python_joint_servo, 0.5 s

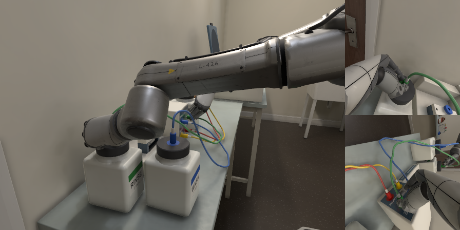R joints 60 33 -81 93 37 -46 -18, 702 -22 125, 60 -24 -77, 1 96 -29, 3, tips 16 36 133, 18 62 133, 7 49 68, -11 47 60. L joints 56 55 -60 53 125 -26 19, 837 401 206, 25 -77 -58, -93 -36 8, 2, tips 16 -37 133, 18 -62 134, 7 -48 67, -11 -47 60. Torso joints 838. Base. Camera 530 874 452, 26 -91 -33, -96 -28 0
right.servo_j([1.054, 0.578, -1.406, 1.625, 0.647, -0.811, -0.317])
right.gripper.move(0.003)
right.move_thumb(0.016, 0.036, 0.133)
right.move_index(0.018, 0.062, 0.133)
right.move_middle(0.007, 0.049, 0.068)
right.move_ring(-0.011, 0.047, 0.060)
left.servo_j([0.981, 0.958, -1.054, 0.921, 2.186, -0.462, 0.338])
left.gripper.move(0.002)
left.move_thumb(0.016, -0.037, 0.133)
left.move_index(0.018, -0.062, 0.134)
left.move_middle(0.007, -0.048, 0.067)
left.move_ring(-0.011, -0.047, 0.060)
torso.move(0.838)
base.move(0.000, 0.000, 0.000)

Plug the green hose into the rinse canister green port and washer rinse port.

right.servo_j([1.058, 0.579, -1.406, 1.622, 0.652, -0.809, -0.322])
right.gripper.move(0.000)
right.move_thumb(0.017, 0.071, 0.117)
right.move_index(0.024, 0.028, 0.113)
left.servo_j([1.000, 0.989, -1.103, 0.976, 2.164, -0.443, 0.403])
left.gripper.move(0.000)
left.move_thumb(0.021, -0.074, 0.115)
left.move_index(0.024, -0.029, 0.115)
